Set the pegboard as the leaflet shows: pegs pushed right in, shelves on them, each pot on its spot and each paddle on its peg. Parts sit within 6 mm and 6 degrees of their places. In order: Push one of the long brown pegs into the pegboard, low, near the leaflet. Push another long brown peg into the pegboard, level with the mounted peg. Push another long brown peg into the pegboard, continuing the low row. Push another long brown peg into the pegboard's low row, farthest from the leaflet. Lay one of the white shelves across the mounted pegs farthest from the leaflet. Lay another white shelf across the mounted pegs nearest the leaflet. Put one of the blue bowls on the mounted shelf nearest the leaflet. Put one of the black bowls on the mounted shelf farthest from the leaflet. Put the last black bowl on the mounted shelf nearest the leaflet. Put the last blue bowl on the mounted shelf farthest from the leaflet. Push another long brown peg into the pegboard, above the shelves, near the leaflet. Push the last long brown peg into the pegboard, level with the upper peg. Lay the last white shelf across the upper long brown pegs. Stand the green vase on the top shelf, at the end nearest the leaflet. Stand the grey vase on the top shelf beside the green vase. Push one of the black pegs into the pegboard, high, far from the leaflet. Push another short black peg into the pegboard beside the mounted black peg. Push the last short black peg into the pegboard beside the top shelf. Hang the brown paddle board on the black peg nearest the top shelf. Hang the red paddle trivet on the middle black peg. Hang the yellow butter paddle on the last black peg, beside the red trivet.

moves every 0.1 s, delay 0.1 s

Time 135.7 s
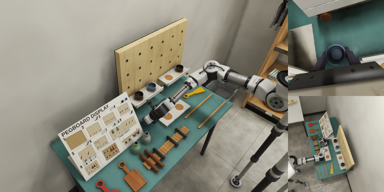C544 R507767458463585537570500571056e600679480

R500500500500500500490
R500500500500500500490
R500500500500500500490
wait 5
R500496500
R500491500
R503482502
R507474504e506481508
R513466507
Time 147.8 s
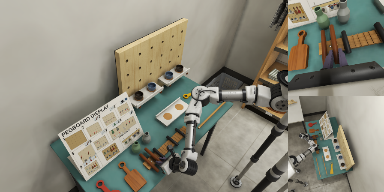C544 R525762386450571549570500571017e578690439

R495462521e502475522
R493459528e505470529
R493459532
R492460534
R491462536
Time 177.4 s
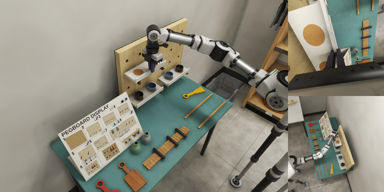C544 R514685483500600500571500430008e602648481

R501505509501499502500
R501506507501500502500
R500508504
R500508502
R500507501
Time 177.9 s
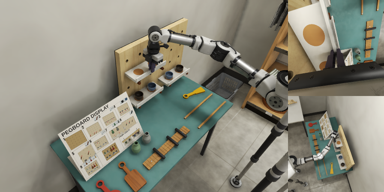C544 R514688486497600502572503431008e605650483

R500506501
hold
R500502500
hold
hold
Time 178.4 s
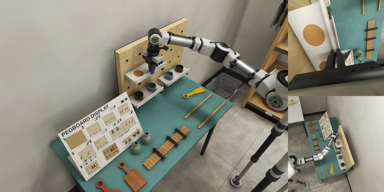C544 R514691487497600502572503430008e605652484

hold
R500501500500500500512
hold
hold
hold
R500500500
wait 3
R500496499
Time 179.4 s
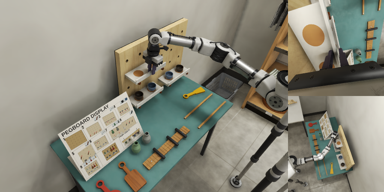C544 R514691487497600502572504430020e605652484

R500491499
R501483497500499500500
R502478494500498500500e500486496
R503478485502494501500
R504483474503490501526
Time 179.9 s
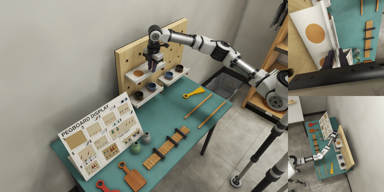C544 R515685485497600502573503431020e605648483

R505491461504485502500
R505499453505481502500
R502509451506479502500e499500500
R497518454506478502500e495503497
R491528458507478502500e492508495
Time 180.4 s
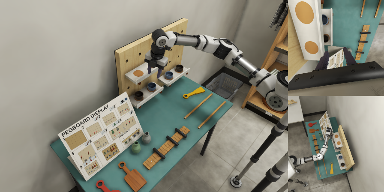C544 R517682466492599509588511455046e606646484

R487536462508478502500
R485539464508478502500
R485540464509478502500
R484540464509478502500e482513485
R484540464510479501500e481512482
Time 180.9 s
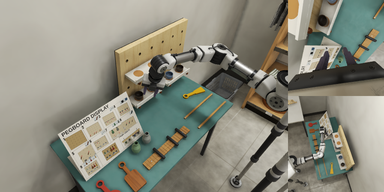C544 R511699445483597518598518495046e599653479

R485540464510479501500e480513480
R485540464511479501500e480514478
R485540465511479500500e480513475
R484540465511480500500
R484539465512480499500
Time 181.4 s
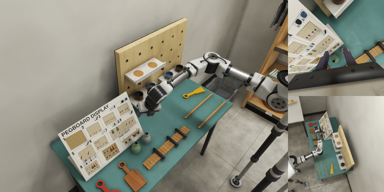C544 R503721427473592528592516535046e589659468

R485539464512480499500
R486537466512481499500
R487533470510484499500
R491523479508488499500e489507475
R494514486505492500500
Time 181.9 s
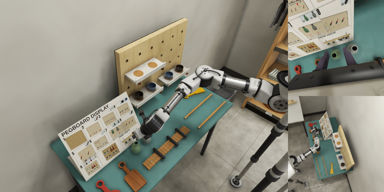C544 R495740409465586536575503566046e579668451

R497506494
hold
R500500500
hold
hold
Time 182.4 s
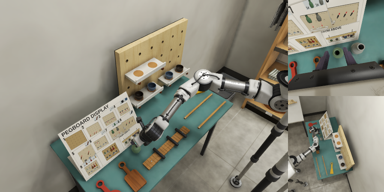C544 R494744406462585537570500572046e577669446

hold
R500503501
R499506501
R499512501500500499500
R499516501
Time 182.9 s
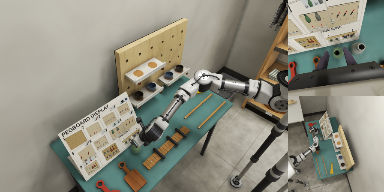C544 R494746406462585537570500572046e577670446

R500517501
R500515500
R500510500
R500506500
R500503500
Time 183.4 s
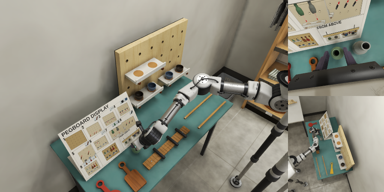C544 R493753406463585537570500572046e577674445

hold
hold
R500499500500500500460
R500499500500500500460
R500500500500500500460
hold
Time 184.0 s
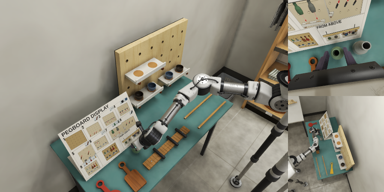C544 R494753406463585537570500572046e577675445

hold
R500500500500500500469
hold
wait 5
R500496500
R500491501
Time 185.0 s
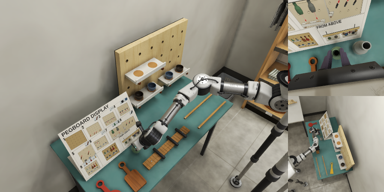C544 R494753406463585537570500572025e577675445

R500482504
R501475507e501483510
R501466514e504478515
R502461522e507477519
R502458529e511475524
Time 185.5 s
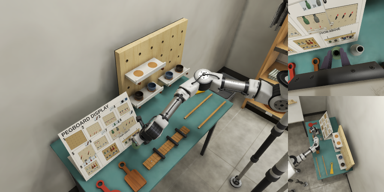C544 R494743409463585537570500572025e578669449

R503458532e513475525
R504456533e515474525
R506456532e517474524
R508457531
R510456531
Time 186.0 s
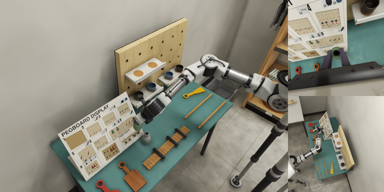C544 R495721425463585537570500572025e586655462

R512456531501501501500
R512456531
R512456530500500500500e521476517
R512456530e523475516
R512456531e522480515
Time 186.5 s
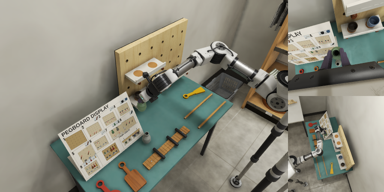C544 R501698441462585537570500571025e597644473

R512457531e519493516
R511457531e518494514
R511457530
R511456530
R510459530e513496509
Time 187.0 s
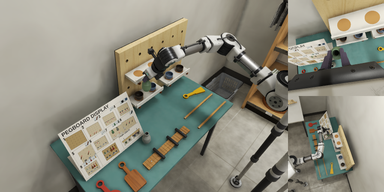C544 R507675457462585536570501571025e607637481

R502468532e506502506
R493480533
R482494535
R474505534
R472513529
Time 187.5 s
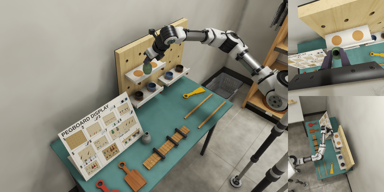C544 R506661474462585536570500571025e610636483

R476514523
R484511515
R491507508
R496503502
hold
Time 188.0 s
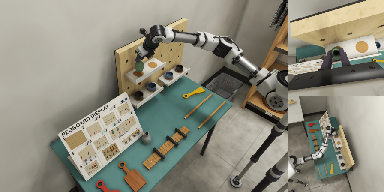C544 R496667484462585537570500571025e604641480

hold
hold
R500502500
R500504501
R499506501e501500501
R499508501e501500501
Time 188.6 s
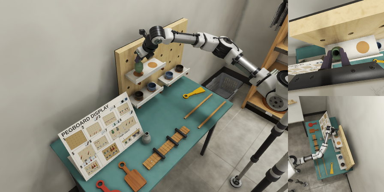C544 R495668485462585537570500571025e604642480

R499509501
R499510501
R500508500
R500506500
R500503500
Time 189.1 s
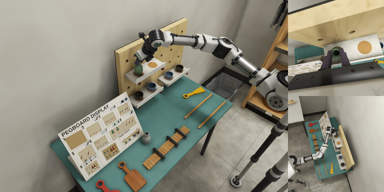C544 R495673485462585537570500571025e604643481

R500502500
hold
hold
R500502500500500499521
hold
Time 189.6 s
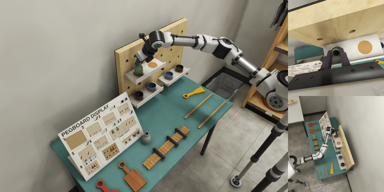C544 R495674485462585537570500571025e604644481

hold
hold
hold
hold
hold
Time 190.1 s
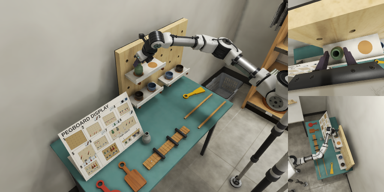C544 R495674485462585537570500571046e604644481

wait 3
R501496499
R502492498
R504486494
R507484490
R508491483
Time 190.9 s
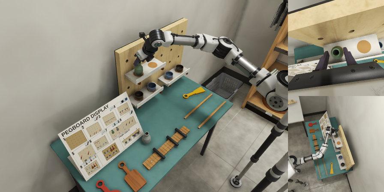C544 R496671484463585537570500571046e604642480

R508504477
R507520470e502504503
R507532465e499509503
R507538461e497513502
R506540460e493515499
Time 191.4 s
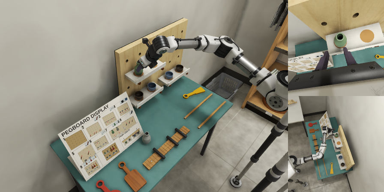C544 R500676471462585537570500571046e605643482

R506540460e492515497
R506539460e490515495
R507539460e489516494
R507540461e487517492
R506541462e486518490
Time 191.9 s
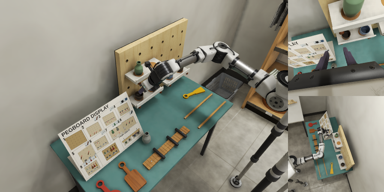C544 R503696450462585537570500571046e601651480

R505543465e486519489
R505546469e488521490
R504548473
R504550476
R504550477
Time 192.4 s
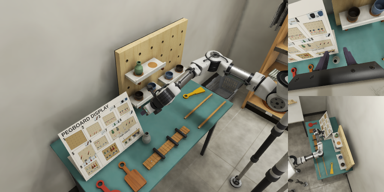C544 R506719433463585537570500571046e594661474

R504548479
R503542482e493521490
R502531487e495514492
R501519492e498508496
R501508496
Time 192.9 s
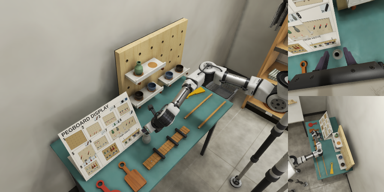C544 R508742423463585537570499571046e589673468

hold
hold
hold
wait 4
R500503500
R500506500
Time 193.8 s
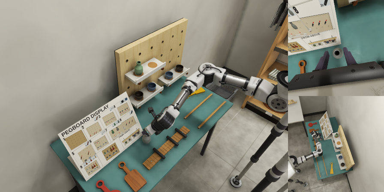C544 R508744422463585537570500571046e588674468

R500512500
R499516500
R500518500499500500500
R500516500
R500510501
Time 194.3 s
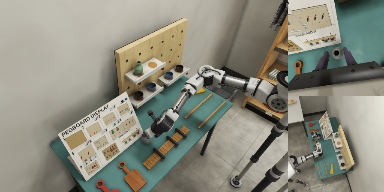C544 R508751422463585537570500571046e588678467

R500506500
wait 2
R500500500500500500460
R500500500500500500460
R500500500500500500460
hold
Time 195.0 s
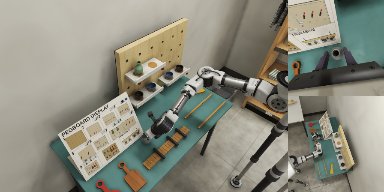C544 R508753422463585536570500571046e588680467

hold
R500500500500500500467
hold
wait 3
R500496500
R500491500
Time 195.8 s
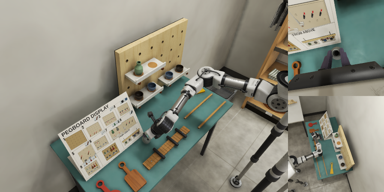C544 R508753422463585537570500571025e588680467

R500480502
R501470504
R501460509e505475510
R502453512
R502449515
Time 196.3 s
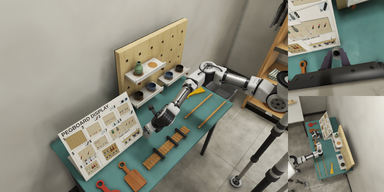C544 R509739424462585536570500571025e590673470

R502447517
R502447518501500500500e511470511
R502446518
R502446518
R503447519
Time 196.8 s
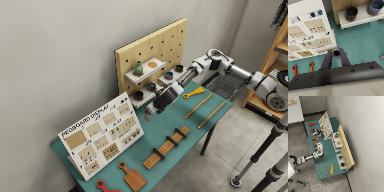C544 R510711433462585537570500572025e595658476

R504449523e515476510
R506453526e519475512
R509458532
R512461537
R513463540
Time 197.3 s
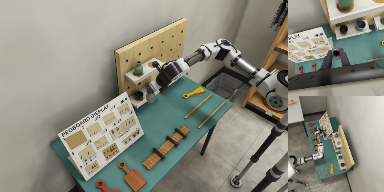C544 R513687447462585537570500571025e604646482

R513464540
R513465541e527486514
R513464542e527485512
R513466542e525487510
R511470543e522491509
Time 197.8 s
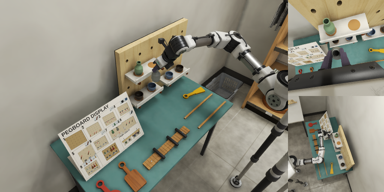C544 R519668469462585537570500571025e618639489

R506479545e518496508
R500489547e513501507
R495501549e508507506
R491509549e504511506
R490514544e499511504
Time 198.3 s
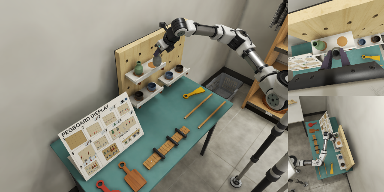C544 R520662493463585536570500571025e626638493

R490513535
R492511522
R495507511
R497504503
R499501500
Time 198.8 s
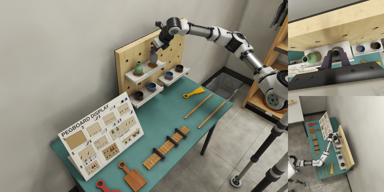C544 R516667506462585537570500571025e625643495

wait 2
R500501500
R500503500
R499506501
R499508501
R499509501
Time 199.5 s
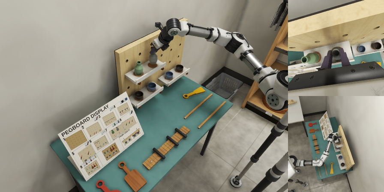C544 R516669506462585537570500571025e625644495

R500509501
R500507500
R500506500
R500504500
hold
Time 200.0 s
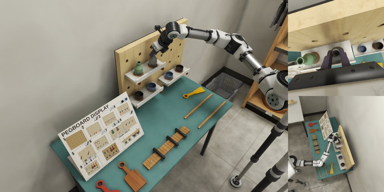C544 R516673506462585537570500571025e625646496

R500501500
hold
hold
R500501500499500500521
hold
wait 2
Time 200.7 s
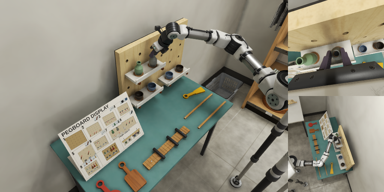C544 R516674507462585536570501571037e625647496

hold
hold
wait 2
R501497499
R502493498
R504486495
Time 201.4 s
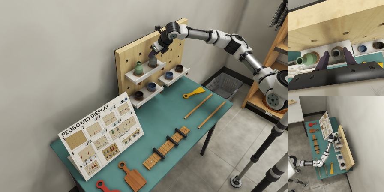C544 R516673506462585536570501571046e625647496

R506484491501500500500
R507489484e504490499
R507500477501500501500e506494501
R506514469501500501500
R505526463501500501486
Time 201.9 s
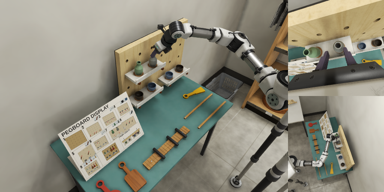C544 R519669498461584538570500571046e627643496

R504533459502500501500
R504535458502500502500
R505535458
R505534458501500502500e491509498
R505534458502500502500
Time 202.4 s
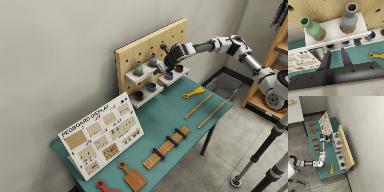C544 R522686477459582540570500571032e626649497

R504535458
R504535458501499501500
R504534458502500502500
R505535458
R505535457501500501500
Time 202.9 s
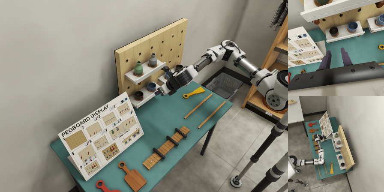C544 R524704455456579543570500571032e617655493

R505535458501499501500
R505534458502500502500e472514480
R505535458502500502500e471515477
R504534458502500502500
R504534458
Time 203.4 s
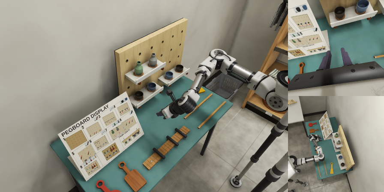C544 R527722433454576545570500572032e603663484

R504534458501500501500
R505535458502500502500
R505534458
R505534458501499502500
R504534459501500502500
